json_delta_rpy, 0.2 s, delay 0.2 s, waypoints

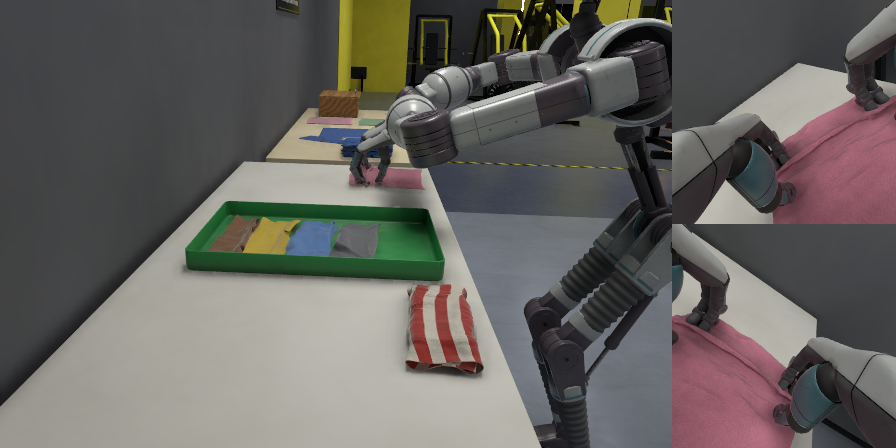R 644 -419 21, 0 0 -100, 100 1 0, 22, tips 21 37 153, 30 80 155, 6 78 155. L 655 -220 20, 0 -1 -100, -100 6 0, 29, tips 21 -33 153, 30 -84 154, 6 -81 154. Base. Camera 637 1586 465, 7 -95 -32, -100 -8 2

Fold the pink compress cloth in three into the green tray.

{"right": {"position": {"x": -6.7, "y": -1.1, "z": -5.0}, "rotation": {"roll": 0.1, "pitch": 0.2, "yaw": 0.1}, "grip": 0.06, "thumb": {"thumb_x": 0.4, "thumb_y": 7.7, "thumb_z": 0.0}, "index": {"index_x": 0.0, "index_y": -8.0, "index_z": 0.0}, "middle": {"middle_x": 0.0, "middle_y": -8.0, "middle_z": 0.1}}, "left": {"position": {"x": -7.3, "y": 0.4, "z": -4.5}, "rotation": {"roll": 0.3, "pitch": 0.5, "yaw": -0.1}, "grip": 0.17, "thumb": {"thumb_x": 0.0, "thumb_y": -3.6, "thumb_z": 0.0}, "index": {"index_x": 0.0, "index_y": 4.1, "index_z": 0.5}, "middle": {"middle_x": 0.0, "middle_y": 6.4, "middle_z": 1.0}}, "base": {"forward": 0.1, "left": 0.0, "turn_left": 0.0}}
